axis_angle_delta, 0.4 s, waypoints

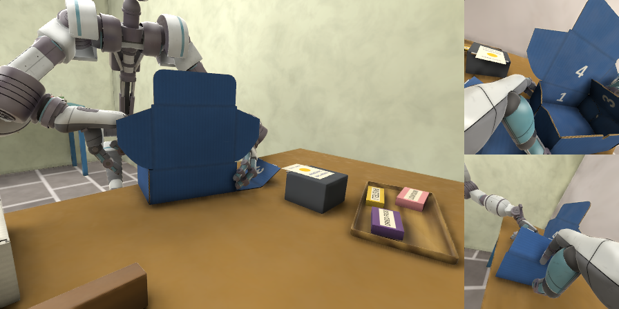R 740 -157 101, 1 43 -90, 26 87 42, 24, tips 21 25 153, 23 85 154, 9 54 93. L 736 101 34, 2 -85 -53, -100 0 -3, 119, tips 18 27 143, 29 -146 142, 6 -144 147. Base. Camera 1387 -275 276, -82 52 -24, 53 85 4

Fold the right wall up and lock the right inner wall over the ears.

right position: 0.1 3.5 -0.2; rotation: 0.19 -0.41 0.89 13.8; gripper: 3.0; thumb: 0.0 0.0 0.0; index: -0.2 1.4 0.1; middle: 0.0 0.0 0.0
left position: 0.0 -0.3 0.0; rotation: -0.20 0.31 0.93 0.3; thumb: 0.1 0.0 0.0; index: 0.0 0.0 0.0; middle: 0.0 -0.1 0.0
base: 0.0 0.0 0.0
